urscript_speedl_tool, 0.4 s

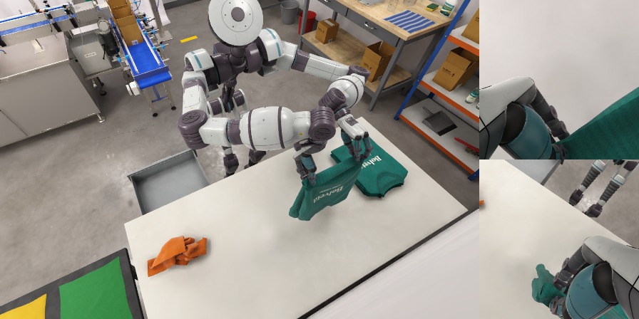R 225 847 512, 27 79 -56, -34 62 71, 5, tips 22 48 152, 32 72 154, 6 74 154. L 426 845 608, 28 79 -55, -35 62 71, 3, tips 17 -37 153, 31 -60 154, 3 -60 154. Base. Camera 2094, -4 81 59, 100 5 0

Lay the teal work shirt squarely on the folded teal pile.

speedl(in_tool([0.000, 0.000, 0.000, 0.00, 0.00, 0.00]), a=5) # right
rq_move(255) # right
set_thumb([0.000, 0.000, 0.000]) # right
set_index([0.000, 0.000, 0.000]) # right
set_middle([0.000, 0.000, 0.000]) # right
speedl(in_tool([0.000, 0.000, 0.000, 0.00, 0.00, 0.00]), a=5) # left
rq_move(255) # left
set_thumb([0.000, 0.000, 0.000]) # left
set_index([0.000, 0.000, 0.000]) # left
set_middle([0.000, 0.000, 0.000]) # left
set_base([0.008, 0.067, 0.000])
